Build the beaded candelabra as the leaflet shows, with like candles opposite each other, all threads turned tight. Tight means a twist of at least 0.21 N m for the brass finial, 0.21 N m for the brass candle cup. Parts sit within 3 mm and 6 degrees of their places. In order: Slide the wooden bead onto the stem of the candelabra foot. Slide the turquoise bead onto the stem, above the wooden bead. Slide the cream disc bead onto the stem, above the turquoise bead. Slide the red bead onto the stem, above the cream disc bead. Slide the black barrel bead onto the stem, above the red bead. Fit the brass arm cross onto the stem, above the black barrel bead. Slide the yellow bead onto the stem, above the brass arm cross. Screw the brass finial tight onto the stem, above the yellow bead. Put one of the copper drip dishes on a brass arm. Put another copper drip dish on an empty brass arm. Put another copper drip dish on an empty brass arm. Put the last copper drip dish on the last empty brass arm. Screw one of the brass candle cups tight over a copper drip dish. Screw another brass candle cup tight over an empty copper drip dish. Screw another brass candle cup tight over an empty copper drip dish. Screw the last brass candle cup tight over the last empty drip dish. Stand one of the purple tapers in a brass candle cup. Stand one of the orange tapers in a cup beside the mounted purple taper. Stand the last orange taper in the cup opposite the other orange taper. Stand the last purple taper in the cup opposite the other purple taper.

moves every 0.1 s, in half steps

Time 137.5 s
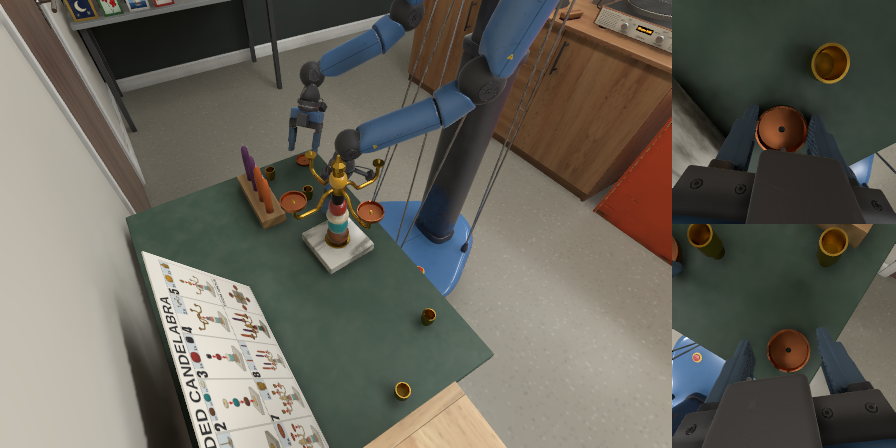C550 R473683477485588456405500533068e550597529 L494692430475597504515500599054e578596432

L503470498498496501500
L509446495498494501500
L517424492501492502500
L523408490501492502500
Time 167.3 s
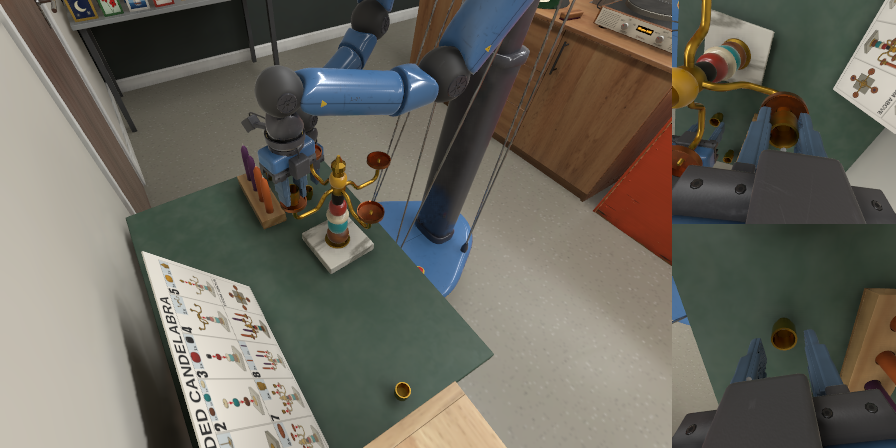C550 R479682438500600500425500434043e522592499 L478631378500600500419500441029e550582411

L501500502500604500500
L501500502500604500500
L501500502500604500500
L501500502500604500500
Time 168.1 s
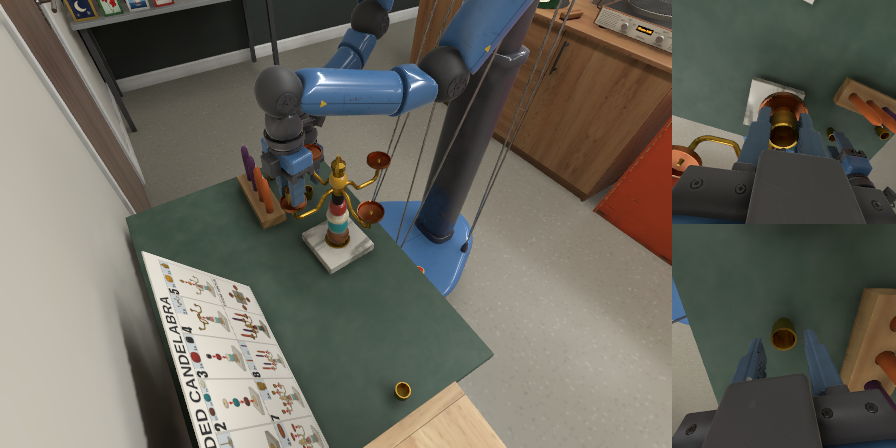C550 R479682438500600500425500434043e522592499 L478631378500600500441500581029e550582411

L504500502500604500500
L504500502500604500500
L504500502500604500500
L503500500500604500500
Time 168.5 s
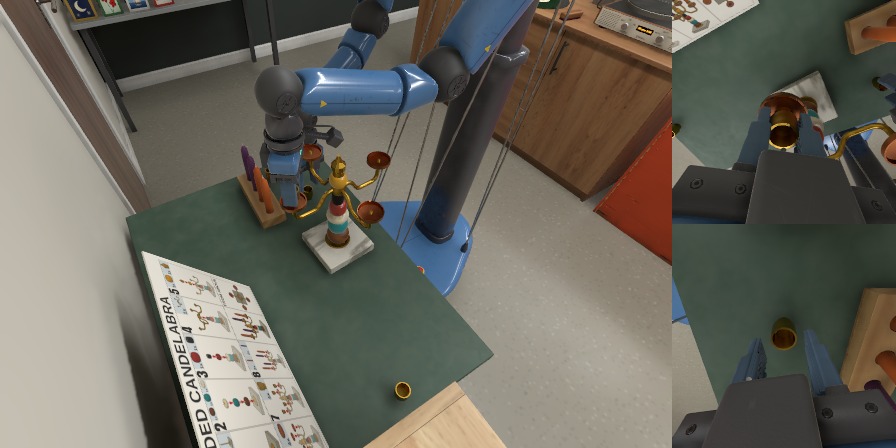C550 R479682438500600500425500434043e522592499 L478631378500600500516500599029e550582411

L503500500500602500500
L503500500500602500500
L504500499500604500500
L504500499500604500500
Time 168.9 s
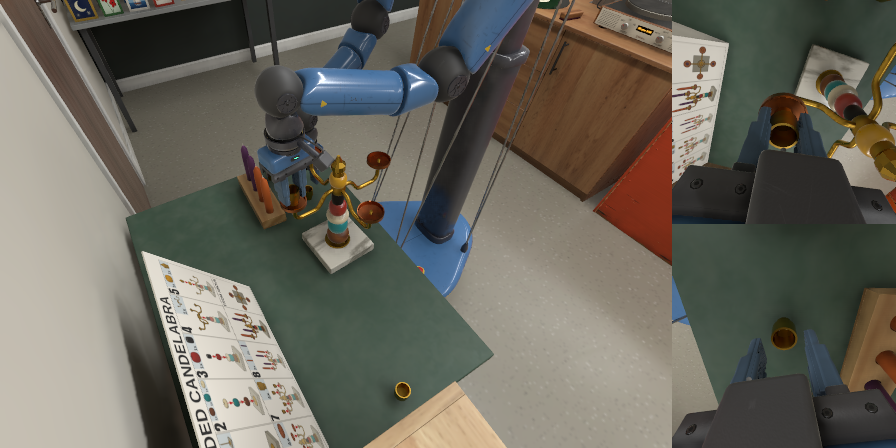C550 R479682438500600500425500434043e522592499 L478631378500600500581500558029e550582411

L504500499500602500500
L503500500500604500500
L502500499500604500500
L502500499500604500500
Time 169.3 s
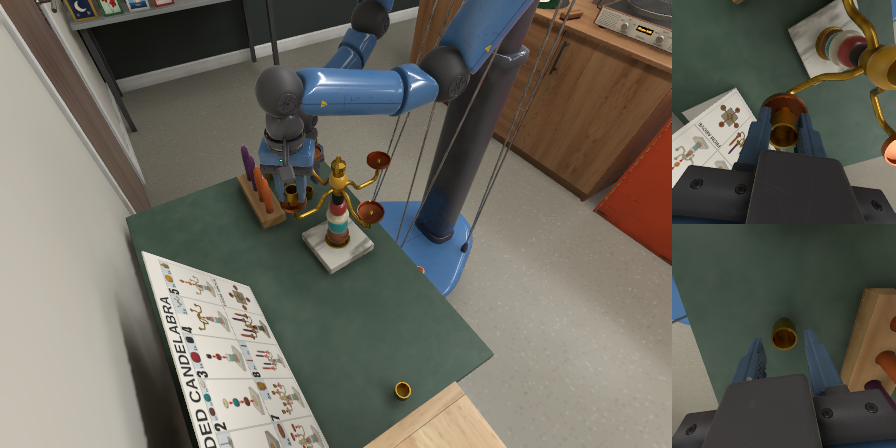C550 R479681438500600500425500434043e522592499 L478631378500600500599500483029e550582411

L502500499500602500500
L502500499500600500500
L502500499500584500500
L502500499500560500500
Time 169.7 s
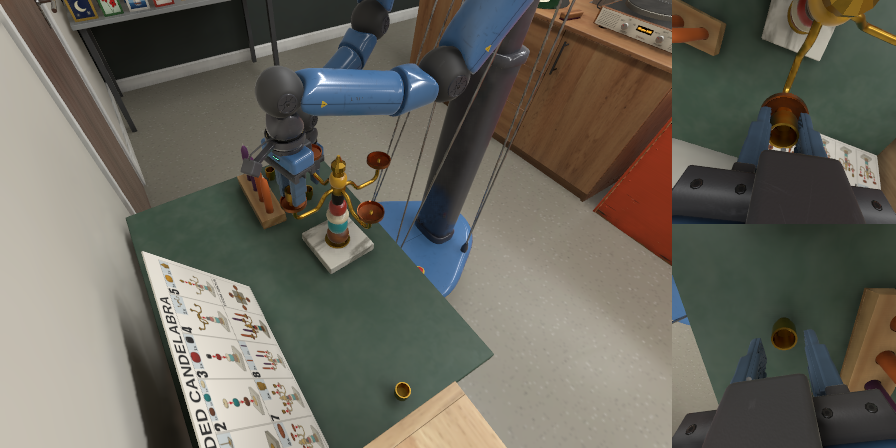C550 R479682438500600500425500434043e522592499 L478631378500600500566500425029e550582411

L502500499500532500500
hold
L500500500500502500500
hold
L500500500500496500510
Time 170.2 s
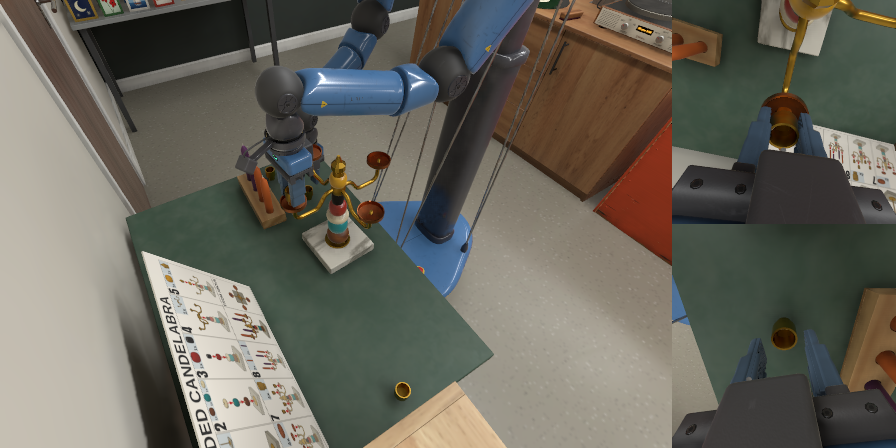C550 R479681438500600500425500434043e522592499 L478631378500600500559500419029e550582411

L500500500500480500500
L500500500500460500500
L500500500500432500500
L502500499500408500500
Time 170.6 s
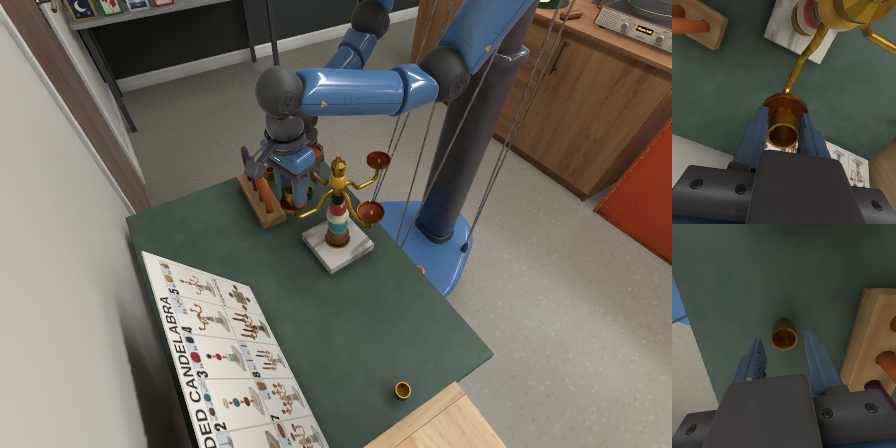C550 R479681438500600500425500434043e522592499 L478631378500600500581500441039e550582411

L502498499500398500500
L500498500500398500500
L498498501500398500500
L500500500500396500500
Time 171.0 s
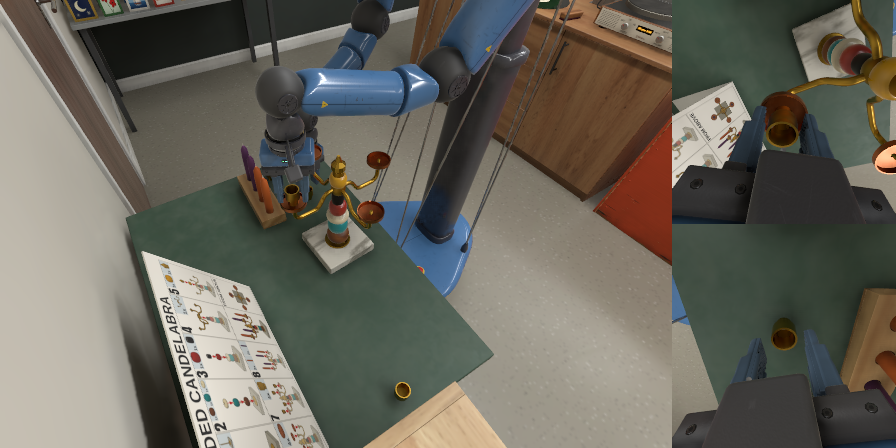C550 R479681438500600500425500434043e522592499 L478631378500600500599500515039e550582411

L500500500500396500500
L500500500500396500500
L501498502500398500500
L501498502500398500500
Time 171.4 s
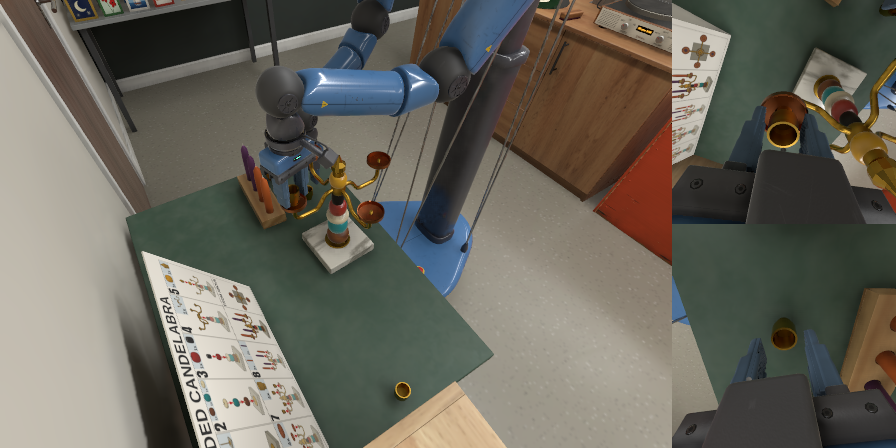C550 R479682438500600500425500434043e522592499 L478631378500600500559500581039e550583411

L500500500500396500500
L500500500502396499500
L500500500502398499500
L500500500500398500500
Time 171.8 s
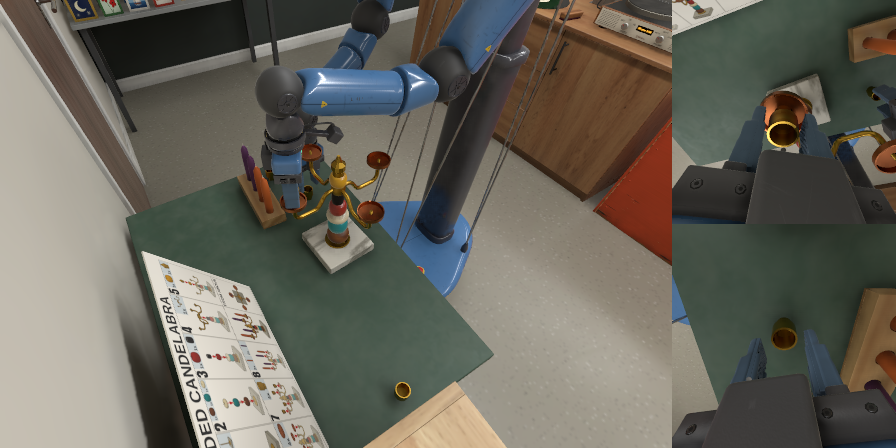C550 R479681438500600500425500434043e522592499 L478631378500600500485500599039e550582411

L500500500500396500500
L501498502500396500500
L500498500500398500500
L500500500500398500500
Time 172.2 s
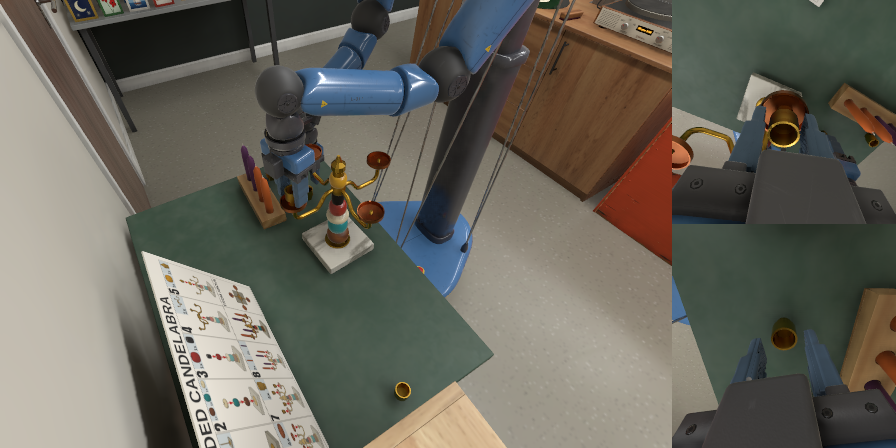C550 R479681438500600500425500434043e522592499 L478631378500600500419500559039e550582411

L500500500500396500500
L500498500500396500500
L500498500500396500500
L500500500500396500500
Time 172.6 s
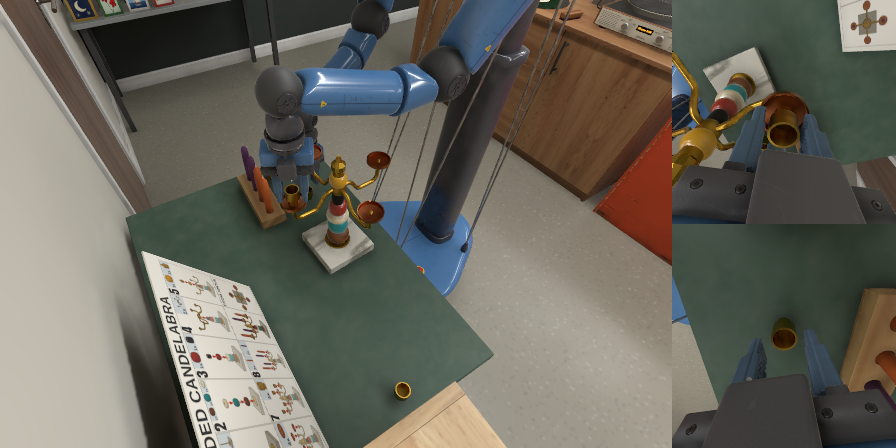C550 R479682438500600500425500434043e522592499 L478631378500600500401500484039e550582411

L501500502500398500500
L501498502500398500500
L500500500500396500500
L500500500500396500500
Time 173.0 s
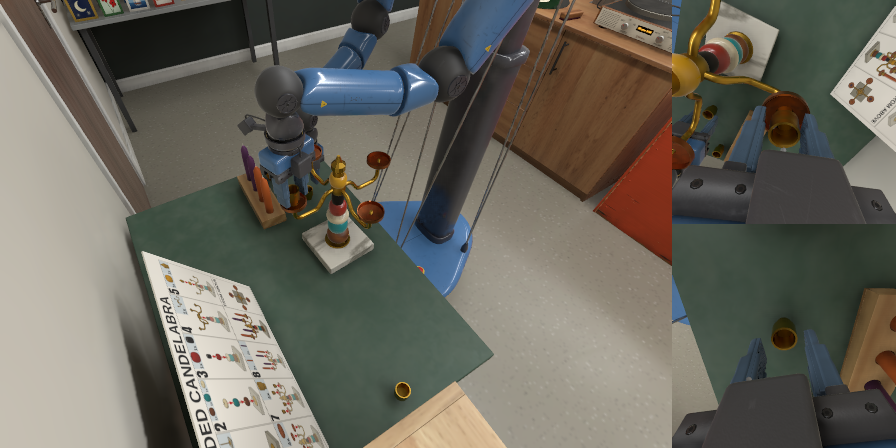C550 R479681438500600500425500434043e522592499 L478631378500600500441500419039e550582411

L500500500500396500500
L502498499500400500481
L502498499500418500500
L501500502500444500500
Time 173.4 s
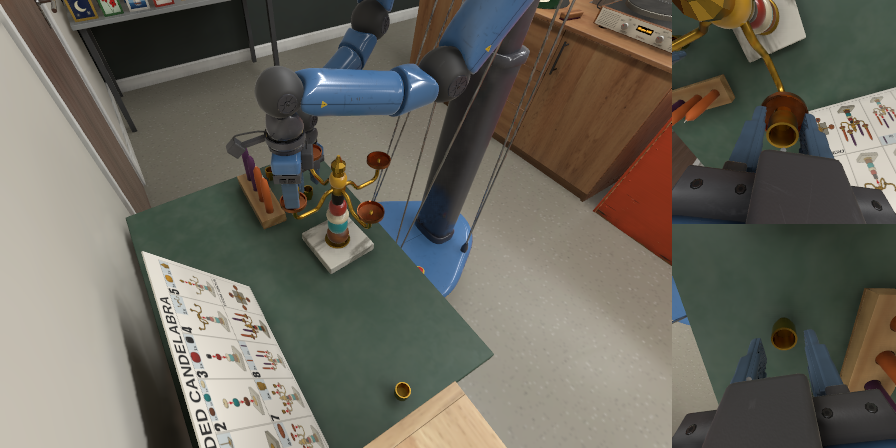C550 R479682438500600500425500434043e522592499 L478631378500600500509500400032e550582411

L501500502498486501500
L500500500498530501500
L500500500500568500500
L500500500500592500500
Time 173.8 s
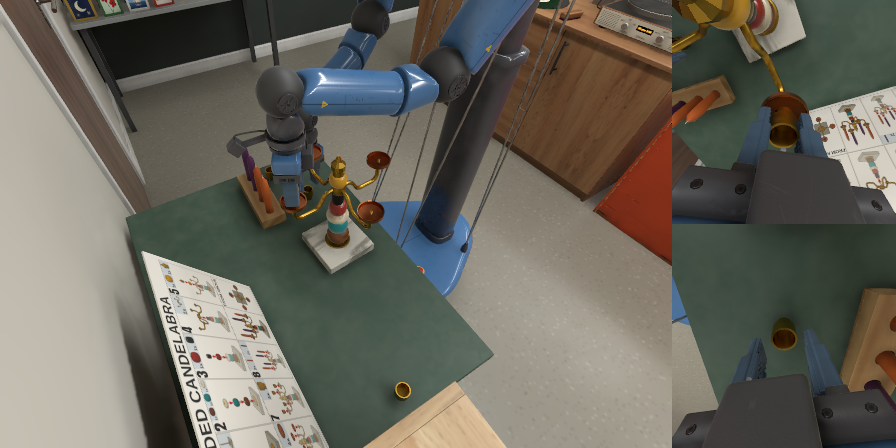C550 R479682438500600500425500434043e522592499 L478631378500600500493500400029e550582411

L500500500500602500500
L500500500500602500500
L501500502500604500500
L501500502500604500500
